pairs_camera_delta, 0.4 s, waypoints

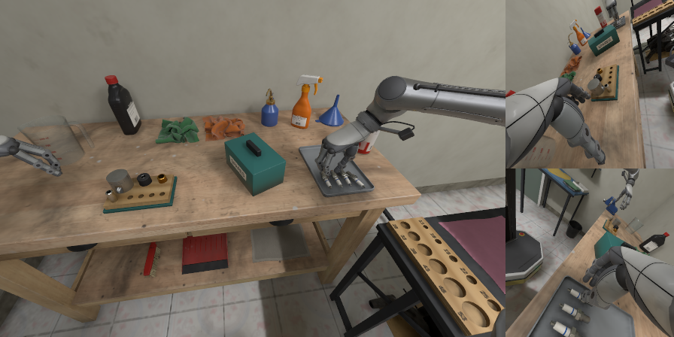R 240 4 615, 0 74 68, -99 10 -11, 16, tips 16 35 134, 26 67 135, 7 67 135, -11 44 71. L -536 32 476, 0 74 68, -73 46 -50, 104, tips 9 10 133, 25 -112 135, 6 -113 135, -11 -113 131. Base. Head -8 42. Camera 647, 0 -74 -67

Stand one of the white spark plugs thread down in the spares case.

R: position x=-1 y=+38 z=+35 rotation rx=-0.2 ry=-0.5 rz=-0.6 grip=+1 thumb thumb_x=+0 thumb_y=+1 thumb_z=+0 index index_x=+0 index_y=+1 index_z=+0 middle middle_x=+0 middle_y=+0 middle_z=+0 ring ring_x=+0 ring_y=+0 ring_z=+0 | L: position x=+0 y=+0 z=+0 thumb thumb_x=+0 thumb_y=+0 thumb_z=+0 middle middle_x=+0 middle_y=+0 middle_z=+0 | base forward=+0 left=+0 turn_left=+0.0
